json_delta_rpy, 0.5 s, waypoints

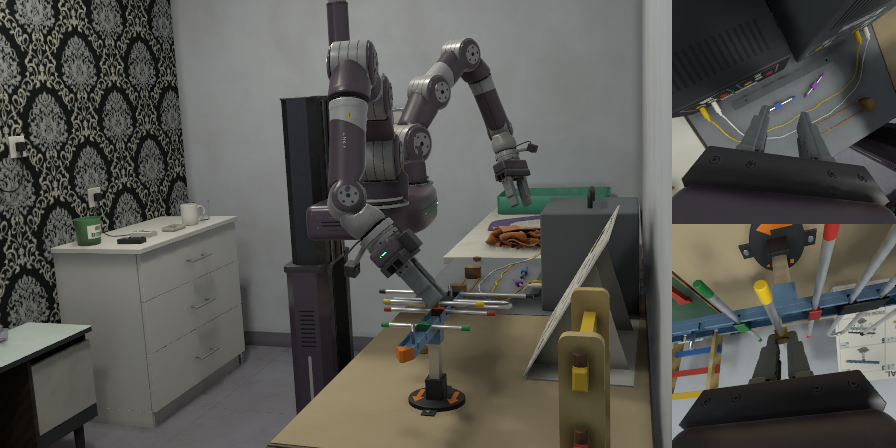R 234 -583 193, 66 -7 -75, 8 100 -2, 15. L 340 421 211, 25 -34 -91, -67 -73 9, 40. Base. Camera 437 -1891 535, -27 95 -16, 96 26 -6

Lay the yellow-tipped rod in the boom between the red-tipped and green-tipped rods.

{"right": {"position": {"x": -1.4, "y": -3.5, "z": -16.7}, "rotation": {"roll": 0.5, "pitch": -0.3, "yaw": -0.5}, "grip": 0.00}, "left": {"position": {"x": -0.1, "y": -0.1, "z": 0.1}}}
